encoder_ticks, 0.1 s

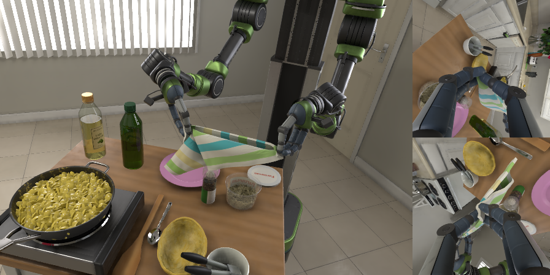R joints 8 45 77 -116 72 -37, 784 -138 293, 27 59 -76, -61 -51 -61, 0, tips 0 -8 145, 12 4 147, -12 4 147. L joints -3 23 111 29 -49 148, 742 126 292, 74 -19 -64, 53 -41 74, 0, tips 0 5 143, 12 -3 143, -12 -10 147. Torso joints 624. Camera 1449 206 725, -79 -34 -52, -43 90 7
2140,2565,2925,726,2869,1622,0,0,-8,145,12,4,147,-12,4,147,2016,2311,3307,2382,1494,3726,0,0,5,143,12,-3,143,-12,-10,147,624

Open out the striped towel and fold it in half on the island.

2140,2565,2925,726,2869,1622,0,0,21,127,12,-20,134,-12,-20,134,2016,2311,3307,2382,1493,3726,0,0,-2,139,12,-1,142,-12,1,142,624
